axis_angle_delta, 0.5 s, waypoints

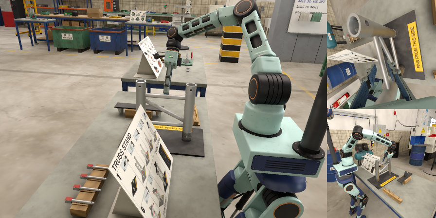R 397 -290 271, 8 51 -86, 1 -86 -51, 38. Base. Camera 322 783 671, 7 -90 -42, -99 -10 4

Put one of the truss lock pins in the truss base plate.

position: -0.2 -0.4 2.6; rotation: -0.14 -0.34 0.93 18.5
base: 0.0 0.0 0.0
